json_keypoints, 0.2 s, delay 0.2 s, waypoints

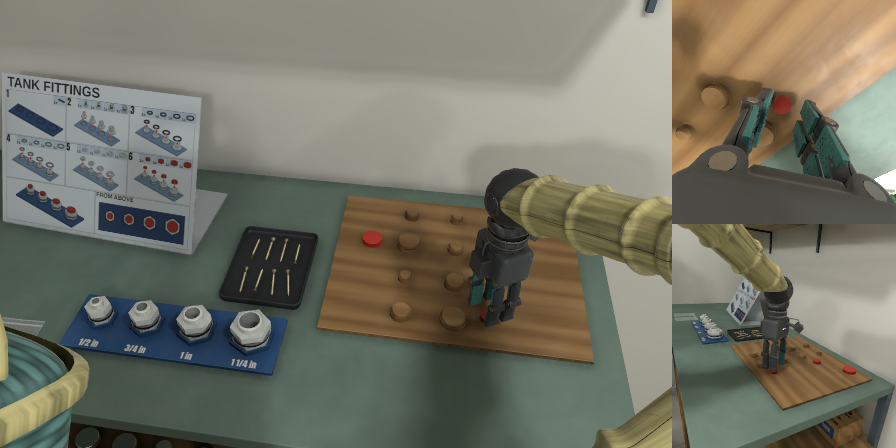R 685 -414 53, 0 0 -100, -87 -49 0, 39. Base. Camera -39 -262 869, 73 11 -67, 14 -99 -1
{"arm": {"points": [685.1, -414.0, 173.2, 710.9, -400.0, 53.2, 659.6, -428.6, 53.2]}, "base": [0.0, 0.0, 0.000]}

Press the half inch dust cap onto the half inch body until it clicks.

{"arm": {"points": [688.8, -413.0, 162.3, 714.7, -399.1, 42.3, 663.4, -427.7, 42.3]}, "base": [0.5, 0.0, 0.000]}
